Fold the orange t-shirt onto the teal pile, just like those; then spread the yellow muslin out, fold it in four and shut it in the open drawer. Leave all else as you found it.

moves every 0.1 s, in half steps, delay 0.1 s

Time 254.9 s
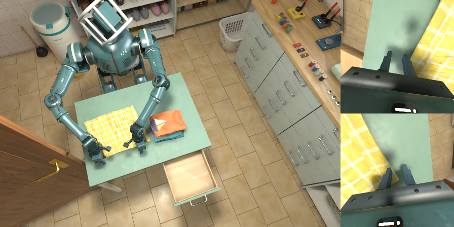C566 R397846319516596477521474406031e338775384 L450846335499595470456526586030e483773416

R507500481498500499500 L505500485
R504500484 L506498488
R503490495 L506490496
R498480504499500502503 L505480507500500500503
R495470511 L506470514
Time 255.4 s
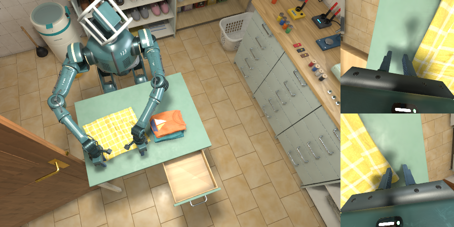C566 R398844316516596476522473406034e340775384 L452844333500595470456527585033e483773416

R495468515 L507468517
R495464515 L509464518502500501500
R495462515503500499500e484474505 L508462520
R495462515e487474504 L508462520
R495466515502500501503 L507466517502500501503
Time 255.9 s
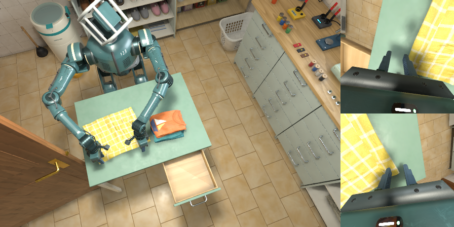C566 R396834320516596477522474406034e335769385 L454834338500595470456527586033e490765419

R495470513 L506472514
R497476510 L505476512
R499486506 L503486508
hold
hold
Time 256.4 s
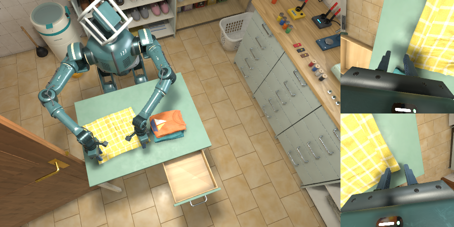C566 R395829322515596477522474406037e333766386 L455829340499596471455526586036e493762421

hold
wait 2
R498504513504496502497 L488504514504500502497
R498508526507492504492 L476508530507502504492
R495512536509490505500 L468512540508504506500
R496518538511488505494 L467518544510504507494
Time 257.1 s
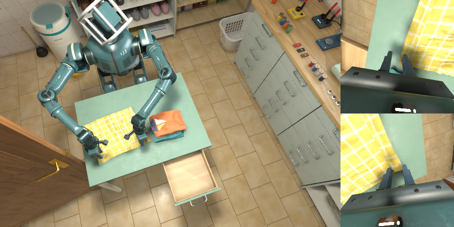C566 R395831327514597482527478406029e331766387 L451831346496597475456521587028e494762421

R496526538512486508500 L467526544512502508500
R496532534513484509495 L468530540512502508495
R497538528513484509500 L475534532512504508500e501512498
R498540521512484506496 L481538524512504508496
R500538513511486505500 L488540514512504508500
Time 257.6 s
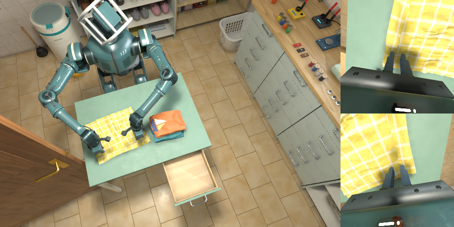C566 R394839335509599495541491409014e333769386 L444839355489598485458509590013e495765421

R499538506509490505500 L494538508510504507500
R499536502505494503500 L498536504
R500534500 L500532500
R500524500 L500524500
R500514500 L500514500
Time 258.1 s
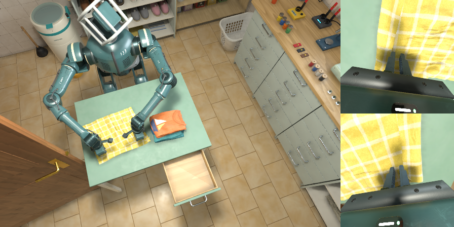C566 R394848336507600499546496411014e336774385 L443848357485598490459503591013e494771420

R498506499 L501506498
R501504498499500502510 L501504498500500500510
R502502496 L502504496
R504502493500500500519 L504502493500500500517
R505502491 L505500491
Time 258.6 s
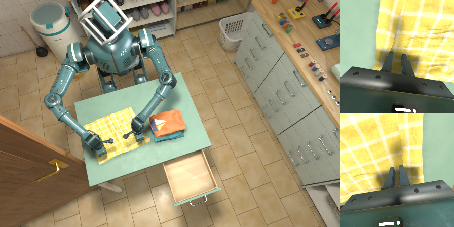C566 R394849335506600499546496411014e337775385 L443849356485598490459504591031e494772420

R505500489500500500529 L504502488500500500511
R505500489 L504500488
R505502489500500500529 L505500491500500500511
R505502489 L505500489
R505502491500500500521 L505500489500500500511
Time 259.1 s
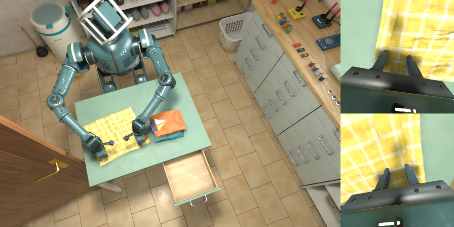C566 R396849333506600499546496411050e340776384 L444849353485598490459503591052e492773419

R505502491 L505500489
R505502491 L503500490
L501500494
hold
R501502498
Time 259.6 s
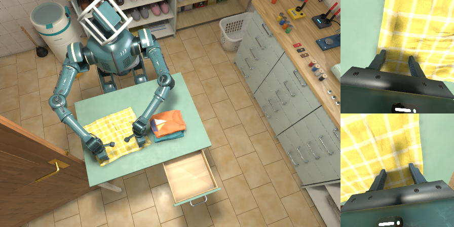C566 R396849331506600499546497411062e342776384 L445849351485598490459503591062e491774419

hold
R501502498500500500509 L501502498500500500509
R503502495 L503502495
R506504492500500500513 L505504491500500500516
R505504489 L505504491
R505504489500500500511 L505504491501500498512
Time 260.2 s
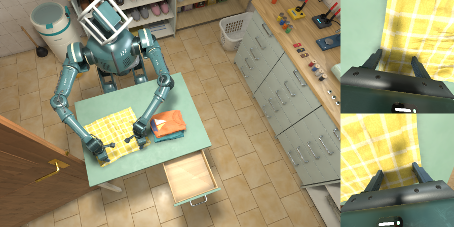C566 R397849330505600500546497411081e345777383 L446848350485598490459503591081e490775418

R505504489 L505504489
R505504491499500497511 L505504489500500500511
R505504489 L506502488
R505504489498500499511 L504504488498500499510
R505504489 L504502488
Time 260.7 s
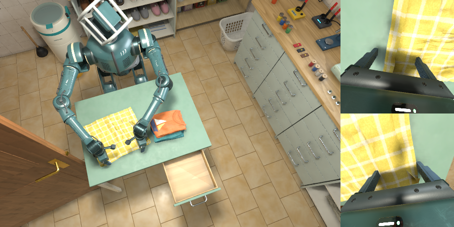C566 R399849327506600500546497411109e348778383 L447848347485598490459503591109e488776418

R505504489 L505504491
L504504493
hold
hold
R498504504 L500504500500502500500
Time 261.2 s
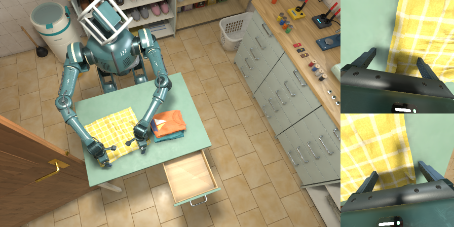C566 R399849326506600500546497411110e350778383 L447848346485598490459503591110e487776417

R497504510498502499500 L500504504
R495504513500504500500 L498502508498504499500
R496504516500506500500 L499502511498504499500
R495504520498506499500 L499504511498504499500
R494504521498506499500 L498504513500506500500
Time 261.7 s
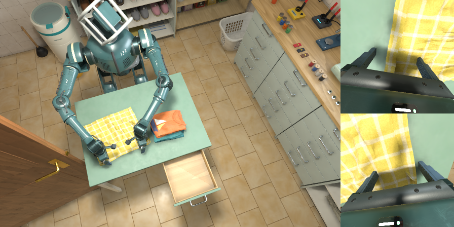C566 R398849330506600499543497410110e345777383 L447848348485598490462503592109e489776418

R493504523498506499500 L497504514501506498500
R493504523 L497504514499506497500
R493504523501506498500 L497502514498506499500
R495504524501506498500e477486506 L497504514500506500500
R495504524498506499500e478486504 L497504514500506500500
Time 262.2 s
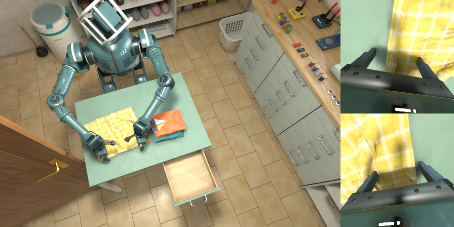C566 R396849336506600499538497408110e339774384 L446848351485598491467503594109e492775419

R493504523498506499500 L498502513500506500500
R492504521500506500500 L498502513498506499500
R495504520500504500500 L497502510
R495504518498504499500 L497504510500504500500
R495502513498504499500 L498502508
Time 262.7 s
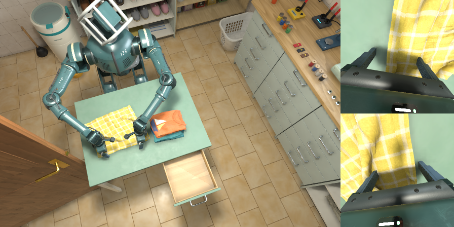C566 R395849341506600499534497406110e334772385 L445848354484598492471503596109e494774420

R496500507 L499498506
R498494504 L502490501
R499488502 L501484498
R500484500 L500480500
R500484500 L499480502
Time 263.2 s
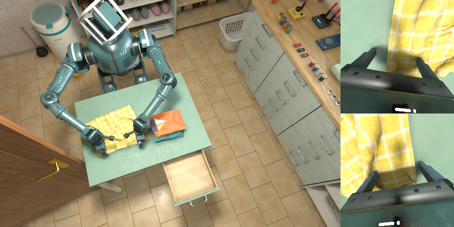C566 R394847342506600498533497406110e332771386 L445846355484598492472503596110e495772420

R500484500 L499482502500500500496
R500482500 L499482502
R499482502500500500482 L499482502500500500468
R499484502 L497484505
R500486504500500500460 L497488510500498500460
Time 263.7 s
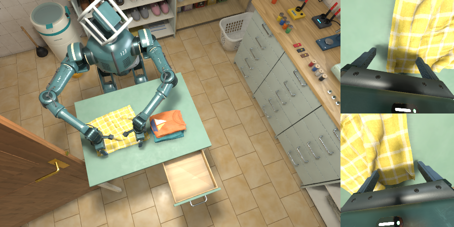C566 R394842343506600498533496406097e332769386 L445841356484598492472503596108e496769421

R499486506500500500464 L496488512500496500460
R498486508500500500460 L497490514500496500460
R497488510500500500460 L495492518500496500460e508482506
R497490510500500500460 L495494518500496500460
R499492511500500500460 L495494515500496500460
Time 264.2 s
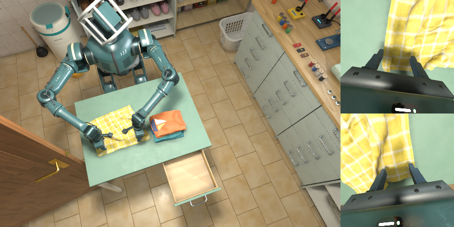C566 R394839345506600498533496406052e330767387 L444838360485598491468504595063e498765423

R500494509500500500464 L495496513500498500460
L498498508500500500462
hold
R498500499
hold
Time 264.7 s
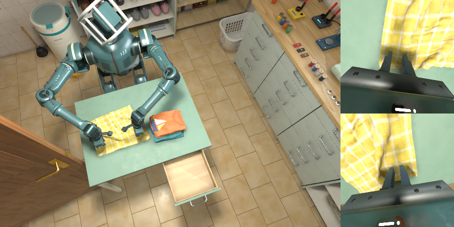C566 R394838346506600498533496406016e329767387 L443838362485598491467504594018e499765423

hold
hold
R495506493500498500500 L506504501502502496500
R489514486500494500500 L511510501502504492500
R488522483498490499500 L513516500502508487500
R490526484498488499500 L516520499502508487500
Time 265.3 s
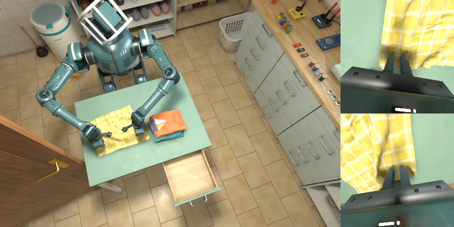C566 R392840344506600498536496407016e329768387 L445839362488599492470504595016e498765422

R492528489498492499500 L512526499502508487500
R498528495500496500500 L506532501503506490500
R498528499500498500500 L502534501
R500524500 L500530500
R500518500 L500522500
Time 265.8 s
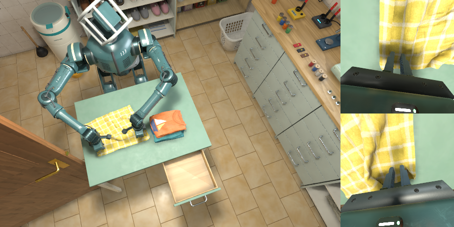C566 R391847342507600498541495409016e329772387 L447847362496600494475504597016e495768421

R500512500 L500514500
R500508500 L500508500500500500497
R500504500500500500508 L500504500500502500508
R502504496502500501500 L500504496
R504506493502500501513 L503504490502500501517
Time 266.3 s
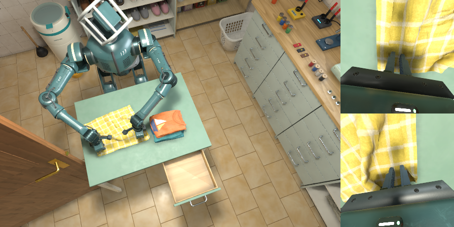C566 R391849342507600498541495409024e330773387 L447849362496600494476505597021e494769420

R505506491502500501500 L503506490
R505506491504500502510 L503506490502500501510
R505506489 L503506490
R505506491502500501510 L503506490503500499510
R505504491 L504506488
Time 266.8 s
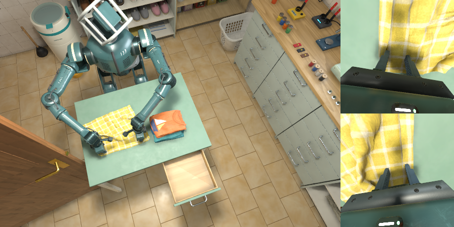C566 R392849340505600500541497409046e334774385 L448849359495600496476503597046e492771419

R505504491500500500510 L503506490500500500509
R505504491 L503504490500500500500
R505506491501500498510 L503504490500500500510
R504506488 L502504487
R503506490500500500510 L501504489500500500510
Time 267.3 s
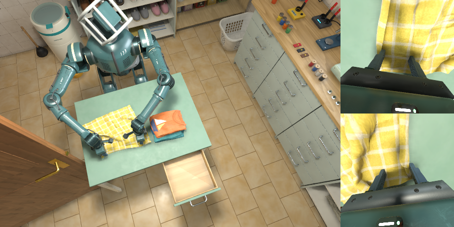C566 R394849337506600500541498409069e336775385 L448849356496600497475502597069e490772418

R503506490 L504504488
R505506491500500500510 L503504490500500500510
R505506489500500500500 L503504490
R505506491500500500510 L503504490500500500510
R505504489 L502504487
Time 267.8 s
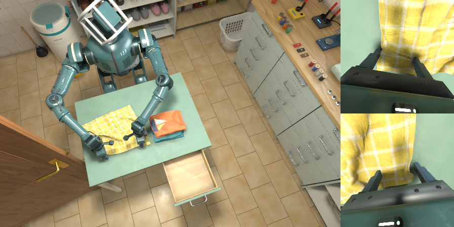C566 R395849334505600501541499409092e339775384 L449849354496600497476502597091e488773418

R505504491500500500510 L502504487500500500510
R505504489 L504504488
R503504490 L503504490
hold
R502504496
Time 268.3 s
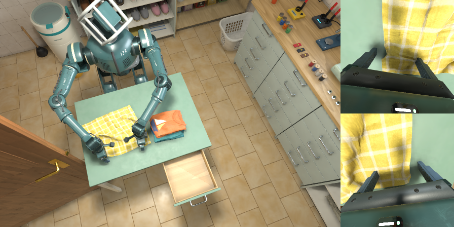C566 R396849332505600501541499409106e342776384 L450849351495600498475501597106e486775417

hold
hold
R503502495495500497497 L502502496496500500497
R505498489491498495500 L503500495494498499495
R507498486487498495497 L503500495492496498500
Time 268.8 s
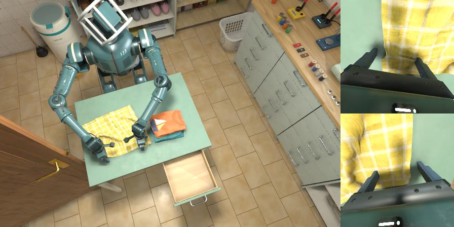C566 R396849331506600499541496409103e341776384 L450849351496600496475503597101e487774417

R508496484487498495495 L504498493490496497497
R509496482485498495500 L505498494489496495500
R508496479485496495497 L506498492489496495496
R510496480486496493500 L504500493490496497500
R510496480488498494496 L505500491492496498497
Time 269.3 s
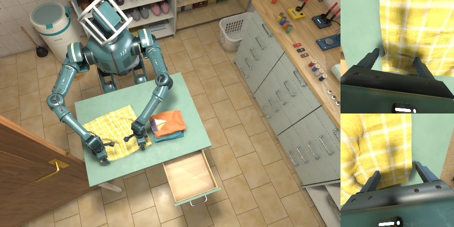C566 R398847327511599487543483412095e339775384 L451848349499599488472511595094e489772418

R511500479491498495500 L506502492495496497500
R511502479496496498497 L506502492496496498496
R511504479 L506504492498496499500
R511504479500498500497 L505504491498496499497
R510504480498496499500 L505504491500496500500
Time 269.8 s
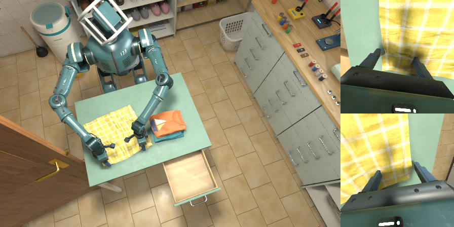C566 R401847321513598484545480413085e344776384 L452847348501599486468514594084e489771418

R507504481498496499497 L505504491500496500500
R507504481 L504504493498496499500
R509504482500498500500 L503504495498496499496
R508504484 L503504495
R506504488 L503504495500498500500
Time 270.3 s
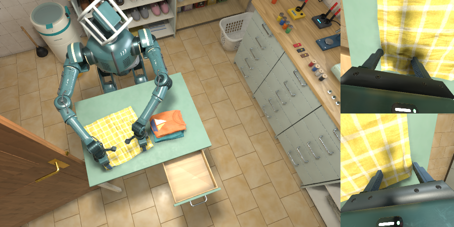C566 R403847317513598484547480414082e350778383 L453847346501599486465514593080e487772417

R504504493498498499500
R501504498498498499497
R498504499500500500497 L501504498
R499504497
R501504498
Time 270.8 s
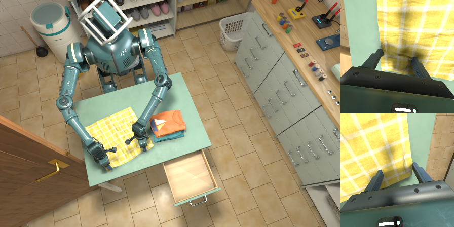C566 R404847316513598484548480415079e351779383 L453847346501599486465513593080e487772417

hold
hold
R499488502498500499497 L499490502498500499496
R498472504498500499493 L498474504498500499492
R496458507 L495462506
R496456512501500498495e481468502 L493458510499500502495
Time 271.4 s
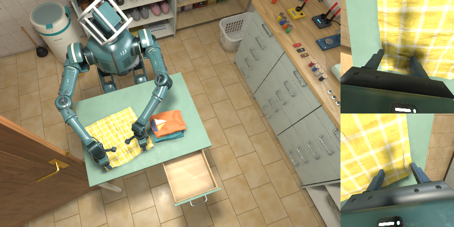C566 R403843317513598483548479415072e349776383 L453844346502599485465514592072e488769418

R495456513504502497500 L492460512500500504500
R493458519504504497496 L490460515502498505496
R489458526506504496500 L486460522503498508500
R482454531507504495495 L485458530501500512495
R477454537508506493500 L484458537500500513500e534468522
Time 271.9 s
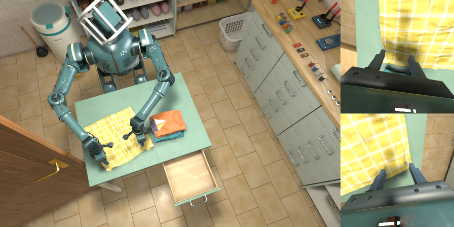C566 R401831322515598487545481413059e340768384 L450833351496599486463512592059e494763421

R471454544510506494494 L478458543500498513495
R466454550510506494500 L475460550503498513500
R464458553510506494495 L475460554503498513495
R460462556510506494500 L475464559502498514500
R458468557510508494494 L474468561502498514495
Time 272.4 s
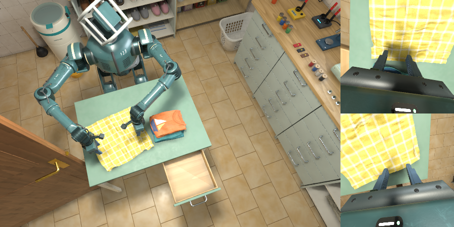C566 R392819335520598493539486409047e324763390 L444822364485598486461507592048e503755428

R458476557510508494500 L473474562502500514500
R460484556511506492500e443492532 L474480561502500514497
R461492554510502494500e444498535 L479490559500500513500
R463500551510498494500 L480496557500500513500
R464508549510496494500 L479502554499504511500
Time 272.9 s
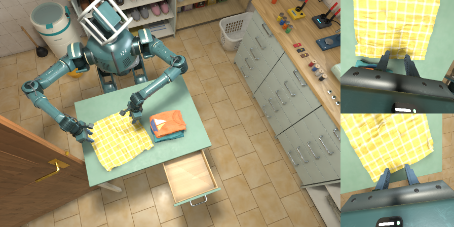C566 R381814350526597501534491406041e308762399 L438817380472595486459501591040e512753435

R464512549509496496500 L480508553497506510500
R465516547507494495500 L482512554497506510500e521502520
R467520544507494495500 L483516552497504510500e520502519
R468524542506496496500 L484520546497504510500e517506515
R468526540506496496500 L485522544498504508500e515512510
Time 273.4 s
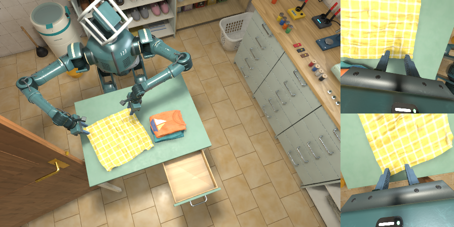C566 R372818362531595509537496407041e296767408 L432819395463592485463500593040e517754440

R469528538506496496500 L485522542498504508500e513512509
R471528535506496496500 L486524540496504507500
R476528530506496496500 L489524535497504505500
R481524524 L490520529498504504500
R488516514503498499500 L494512517
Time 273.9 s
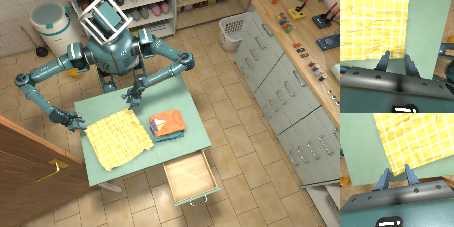C566 R364825372534593515541500409041e290771415 L429825405457589484467500594040e520757442

hold
L500500500
hold
R501500498 L501500498
R505502489498500504500 L505502489501498498500
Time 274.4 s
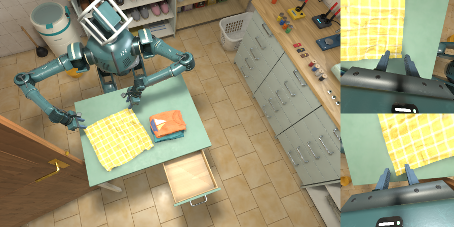C566 R363827373534593516541500409041e289771416 L428826406456588484467500594040e520758442

R511504479497498505500 L511504479503496495500
R515506470496498507500 L516506472505496491500
R518506464495498509500 L517508466505494489500
R520506461495496509500 L519508463506494488500
R522506457495496511503 L523508460506494488503
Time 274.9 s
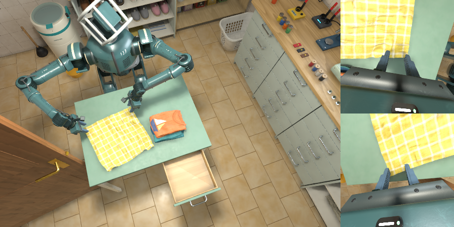C566 R367828365527595513543500410041e296770407 L432828399464592487463499593040e517757439

R523508455493496510500e542486461 L524508456506494488500
R523508454493496510500 L524508456505492485500
R524508452495496511500 L523508455505492485500
R524510452494496512500 L523508454505492485500
R523508454494496512500 L524510456507494486500
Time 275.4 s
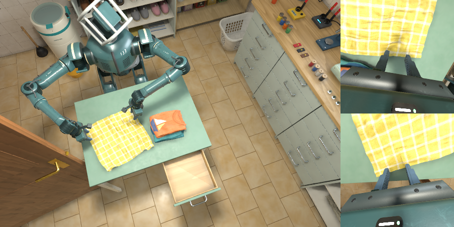C566 R374830352517598509547500412044e309767397 L439830386477597490457499590043e511757433

R522508457495496511500 L523508458506494488500e471496478
R520508461495496509500 L519508463504494488503
R516508463494498508500 L518506464504494488500
R516506468494498508500 L517506471505496489500
R514504473496498507500 L514506476504496493500
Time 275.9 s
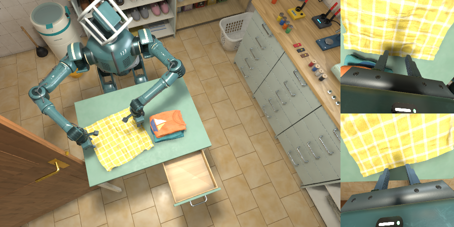C566 R379833342508600505550500413044e320767391 L444832377489599495452499588046e505757428

R508502484498498504500 L507504486500498496500
hold
hold
hold
R503512499 L500512500
